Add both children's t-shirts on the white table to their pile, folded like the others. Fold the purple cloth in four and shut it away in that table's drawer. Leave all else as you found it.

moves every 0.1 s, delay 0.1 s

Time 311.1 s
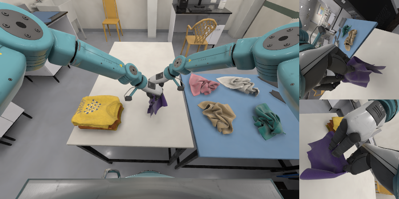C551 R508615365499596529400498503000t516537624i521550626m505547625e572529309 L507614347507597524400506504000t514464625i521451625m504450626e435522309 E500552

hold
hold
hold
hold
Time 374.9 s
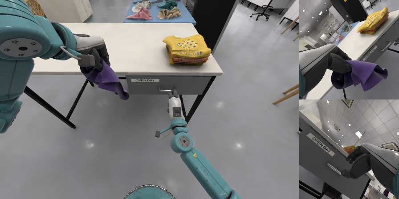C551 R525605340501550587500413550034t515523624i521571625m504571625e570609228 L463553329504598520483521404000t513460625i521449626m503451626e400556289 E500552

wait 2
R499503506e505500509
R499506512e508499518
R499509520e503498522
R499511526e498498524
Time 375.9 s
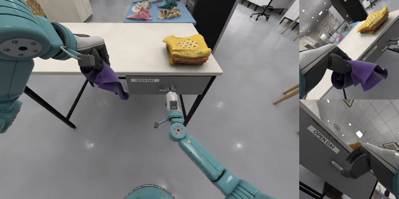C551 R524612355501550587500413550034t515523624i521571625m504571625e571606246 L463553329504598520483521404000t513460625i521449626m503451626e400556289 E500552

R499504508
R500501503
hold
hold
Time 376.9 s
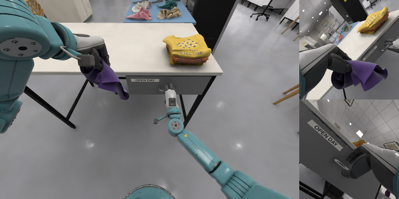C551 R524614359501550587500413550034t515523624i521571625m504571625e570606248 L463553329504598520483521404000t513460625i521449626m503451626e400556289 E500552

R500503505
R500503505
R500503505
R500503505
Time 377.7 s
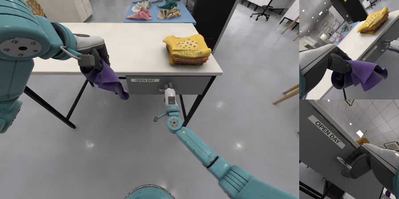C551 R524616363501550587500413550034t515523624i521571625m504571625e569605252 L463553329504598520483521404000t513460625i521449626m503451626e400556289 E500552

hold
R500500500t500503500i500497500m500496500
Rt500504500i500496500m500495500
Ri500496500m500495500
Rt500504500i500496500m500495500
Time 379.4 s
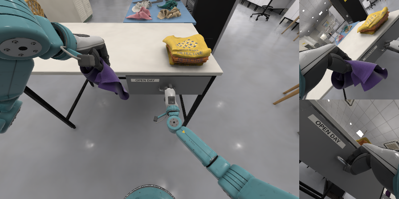C551 R524616363501550587500413550005t516537625i522556626m504558625e569605252 L463553329504598520483521404000t513460625i521449626m503451626e400556289 E500552

Rt502520492i498483493m500492497
Rt504530484i498476488m501488494
Rt504530484i498476488
Rt504530485m501489495
Rm500490495
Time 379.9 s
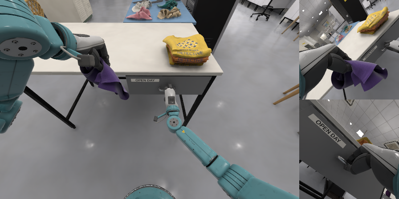C551 R524617364501550586500413550000t516541623i520554625m505555624e569605252 L463553329504598520483521404000t513460625i521449626m503451626e400556289 E500552

hold
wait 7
R500498495
R500498493
R500498490
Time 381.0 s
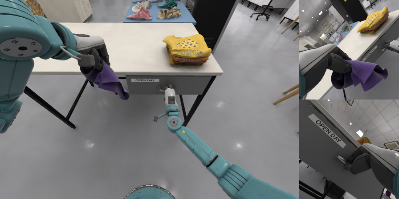C551 R524617363501550587500413550000t516541623i521554625m504555625e569605252 L463553329504598520483521404000t513460625i521449626m503451626e400556288 E500552

R500498486
R499498483
R500498480
R500498475
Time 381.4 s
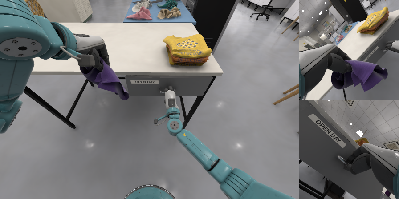C551 R524617359501550586500414550000t516541623i521554625m504555625e570606249 L463553329504598520483521404000t513460625i521449626m503451626e400556288 E500552

R500498471
R500498468
R500498466
R500498465
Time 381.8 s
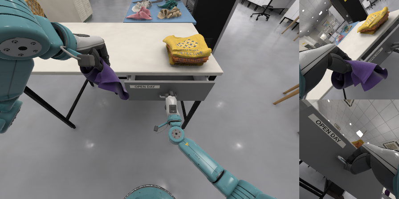C551 R524617348501550586500414550000t516541623i521554625m504555625e573607239 L463553329504598520483521404000t513460625i521449626m503451626e400556288 E500552

R500498465
R500498465
R500498465
R500498465
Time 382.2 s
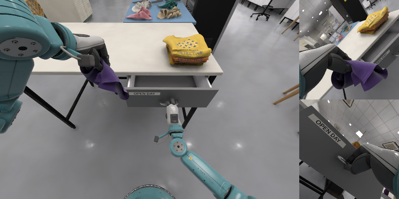C551 R524617337501550586500414550000t516541623i521554625m504555625e575608232 L463553329504598520483521404000t513460625i521449626m503451626e400556288 E500552

R500498466
R500498468
R500498471
R500498474
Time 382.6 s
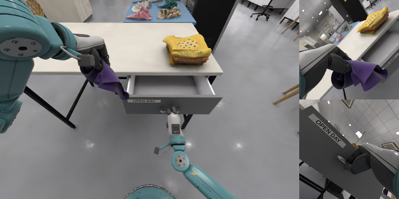C551 R524617325501550586500414550000t516541623i521554625m504555625e578607223 L463553329504598520483521404000t513460625i521449626m503451626e400556289 E500552

R500498478
R500498483
R500499487
R500498491
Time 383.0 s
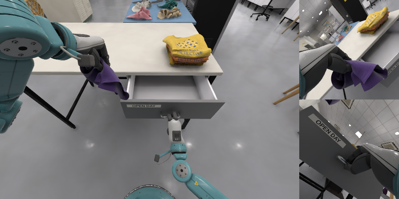C551 R524617318501550587500413550000t516541623i521554625m504555625e580606217 L463553329504598520483521404000t513460625i521449626m503451626e400556289 E500552

hold
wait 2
R500498491
R500498487
R500498480
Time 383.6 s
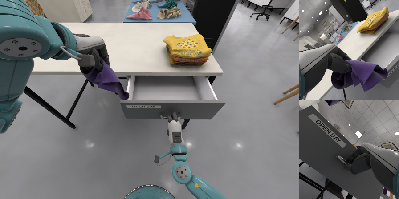C551 R524617318501550587500413550000t516541623i521554625m504555625e580606217 L463553329504598520483521404000t513460625i521449626m503451626e400556288 E500552

R500498474
R500498471
R500499471
R500499471
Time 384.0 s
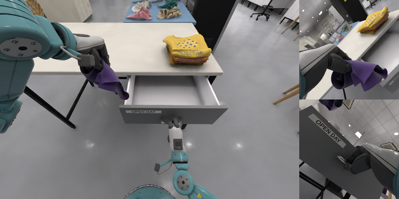C551 R524617309501550587500413550000t516541623i521554625m504555625e582604210 L463553329504598520483521404000t513460625i521449626m503451626e400556289 E500552

R501498471
R501498477
hold
hold
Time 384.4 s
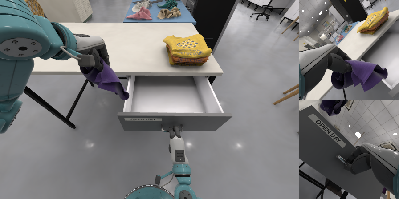C551 R524617301501550586500414550000t516541623i521554625m504555625e584602206 L463553329504598520483521404000t513460625i521449626m503451626e400556289 E500552

hold
R501498495
R501499493
R500498490
R500498489
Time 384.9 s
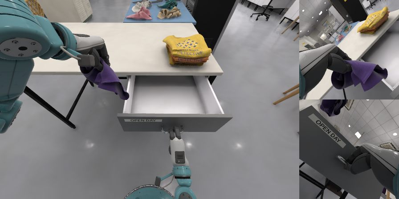C551 R524617300501550587500413550000t516541623i521554625m504555625e584602206 L463553329504598520483521404000t513460625i521449626m503451626e400556288 E500552

R501498489
R501498489
R501498489
R500498489
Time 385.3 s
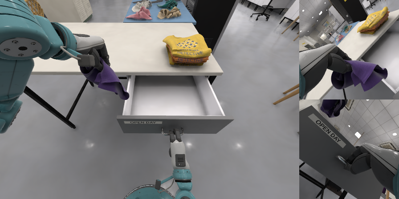C551 R524617298501550587500413550000t516541623i521554625m504555625e585601205 L463553329504598520483521404000t513460625i521449626m503451626e400556288 E500552

R500498489
R501498489
R501498488
R501498489
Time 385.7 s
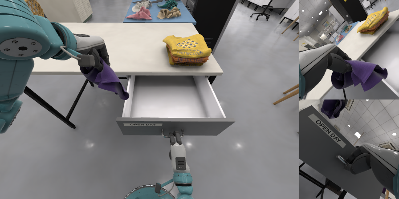C551 R524617295501550587500413550000t516541623i521554625m504555625e585600203 L463553329504598520483521404000t513460625i521449626m503451626e400556289 E500552

R501498489
R501498489
R501498489
R501498489
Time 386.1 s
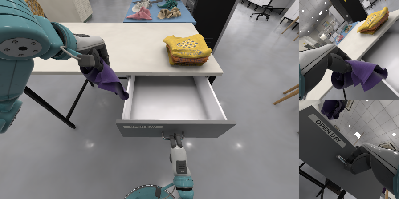C551 R524617292501550587500413550000t516541623i521554625m504555625e586600202 L463553329504598520483521404000t513460625i521449626m503451626e400556289 E500552

R500498489
R500498489500500501500
R501499489
R501498489
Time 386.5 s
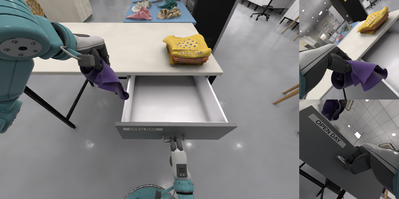C551 R524617290501550587501413550000t516541623i521554625m504555625e586599201 L463553329504598520483521404000t513460625i521449626m503451626e400556289 E500552

R501498489
R501498489
R501498489
R501498489
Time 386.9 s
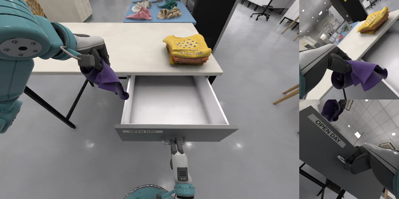C551 R524617288500550586501414550000t516541623i521554625m504555625e587598199 L463553329504598520483521404000t513460625i521449626m503451626e400556289 E500552

R501498488
R500498488
R500498489
R501499489
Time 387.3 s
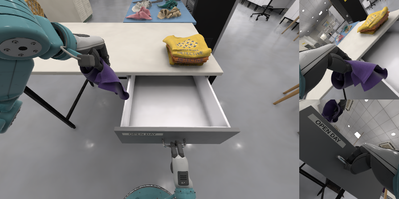C551 R524617285500550586501414550000t516541623i521554625m504555625e587598198 L463553329504598520483521404000t513460625i521449626m503451626e400556289 E500552

R501499489
R501498489
R501498489
R501498489
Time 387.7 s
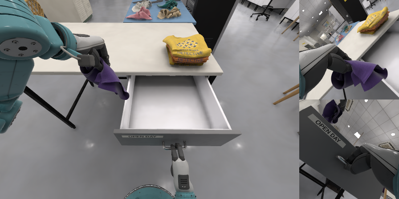C551 R524617283500550586501414550000t516541623i521554625m504555625e588597197 L463553329504598520483521404000t513460625i521449626m503451626e400556289 E500552

R501498489
hold
hold
hold
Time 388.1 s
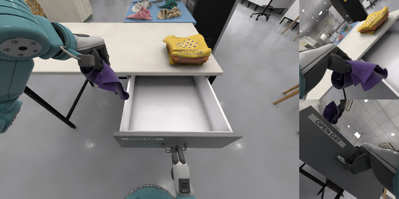C551 R524617280500550586501414550000t516541623i521554625m504555625e588596196 L463553329504598520483521404000t513460625i521449626m503451626e400556289 E500552

L508500499499500501500e504493504
L518501499498499501500e508486510
L528503499496498501500e515481515
L535506499494498501500e521478518
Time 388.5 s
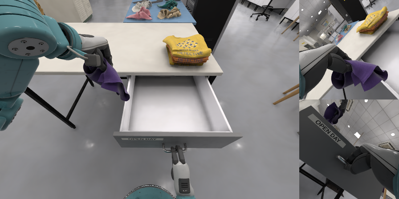C551 R524617281500550586501414550000t516541623i521554625m504555625e588596196 L466553329503598519483519403000t513460625i521449626m503451626e402553291 E500552

L538509498494498501500e524477517
L538511497494497501500e525478515
L536513496493497500500e526480513
L535516495492497500500e526481511
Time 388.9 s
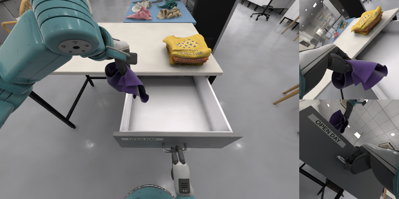C551 R524617280500550586501414550000t516541623i521554625m504555625e588596196 L481557328501599510486510401000t513460625i521449626m503451626e412544298 E500552

L534519494492497501500e525482509
L532520493493497501500e525483507
L529522489494497500500e523486506
L526524486494497500500e521487505
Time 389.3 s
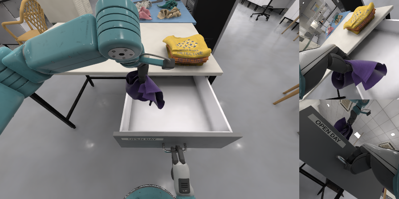C551 R524617281500550586501414550000t516541623i521554625m504555625e588596196 L495565326499600499491499400000t513460625i521449626m503451626e423537302 E500552

L523526484495497500500e519488503
L520527483495497500500e518491502
L514531484495496500500e514503502
L509534486494497500500e510514501
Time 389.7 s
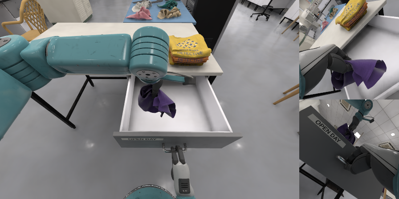C551 R524617280500550586501414550000t516541623i521554625m504555625e588596196 L505576319499600491496491400000t514460625i521449626m503451626e431532303 E500552

L505535489494498500500
L502535491494499500500
L500530494495500499500
L500522496497500499500
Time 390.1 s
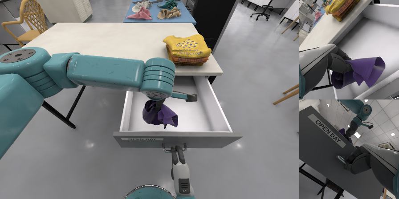C551 R524617280500550586501414550000t516541623i521554625m504555625e588596196 L507591314499598482500482402000t514460625i521449626m502451627e434539303 E500552

L500511498498500500500
L500503499
hold
hold
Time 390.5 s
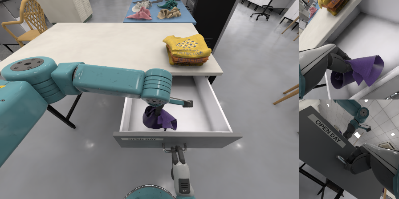C551 R524617280500550586501414550000t516541623i521554625m504555625e588596196 L507597313499598479499479402000t513460625i521449626m502451627e434543303 E500552

hold
hold
L500499499
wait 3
L500504503499500500500
L500510507497500500500
L501516511494500500500
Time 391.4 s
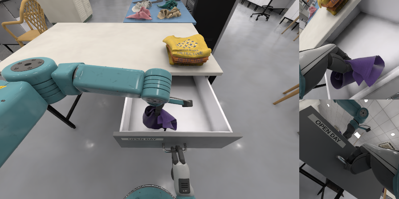C551 R524617280500550586501414550000t516541623i521554625m504555625e588596196 L507598314499598478500478402000t513460625i521449626m502451627e434543303 E500552

L501520514492500500500
L501522516491500500500
L500522517491500500500e504508499
L501521518490500499500
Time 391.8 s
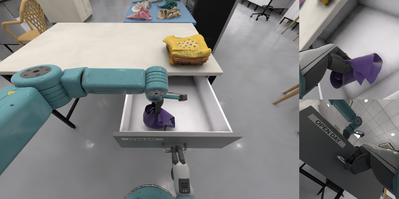C551 R524617280500550586501414550000t516541623i521554625m504555625e588596196 L507606320499594466500466406000t513460625i521449626m502451627e434548302 E500552

L500520519490500499500
L500520519490500500500
L501520519490500500500
L501520520490500500500t506464481
